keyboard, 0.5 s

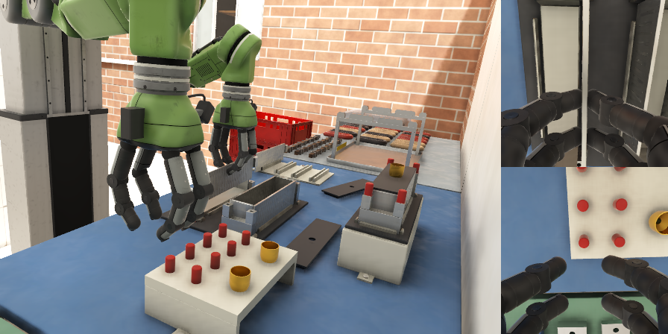R -93 188 415, 0 100 -1, 88 0 -48, 28, tips 18 -22 146, 18 22 147, -18 22 147, -18 -23 147. L -24 228 806, 0 100 0, 88 0 -48, 0, tips 18 6 145, 18 -7 145, -18 -6 146, -18 7 146. Base. Camera 325, 2 27 96, 100 -8 0

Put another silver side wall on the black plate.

L> a4 f12 w3 e1
